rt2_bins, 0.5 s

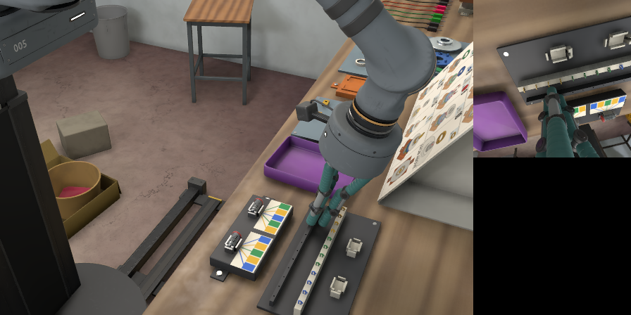R 616 71 830, -26 -1 -96, 48 -87 -13, 8. Camera 760 -522 1391, -35 72 -60, 90 43 -1

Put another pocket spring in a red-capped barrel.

0 128 128 126 128 128 128 255
